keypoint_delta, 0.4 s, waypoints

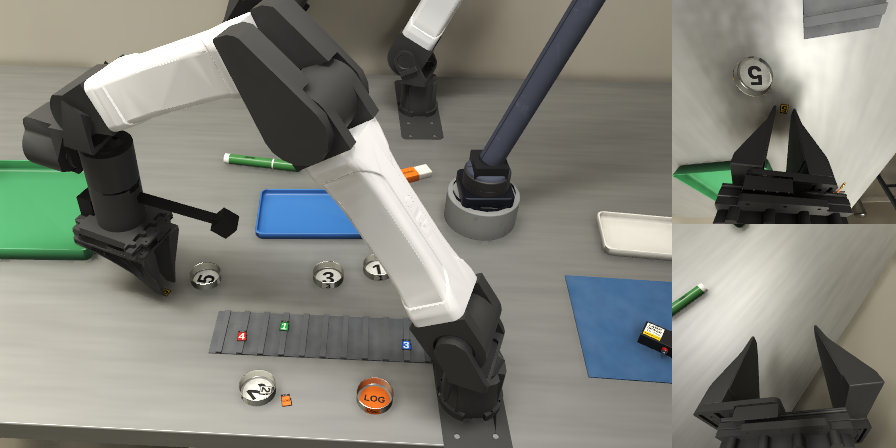R -162 496 1033, -60 77 -20, -66 -34 67, 75. L -213 595 584, -4 100 1, -39 0 -92, 21. Camera 617, 0 65 76, 100 0 0

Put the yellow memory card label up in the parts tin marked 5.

R500500500 L499509500506500503502500494
